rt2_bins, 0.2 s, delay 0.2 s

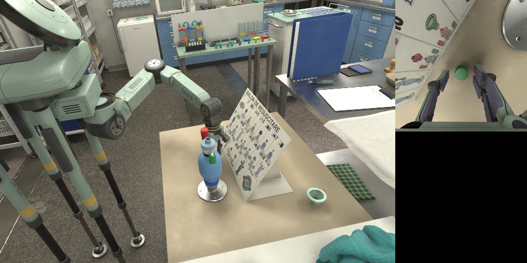R 643 -14 37, 0 0 -100, -81 -58 0, 52. Base. Camera 493 -862 767, 8 82 -57, 98 -16 -10

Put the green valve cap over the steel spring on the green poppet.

0 128 128 128 128 128 128 144 128 128 128
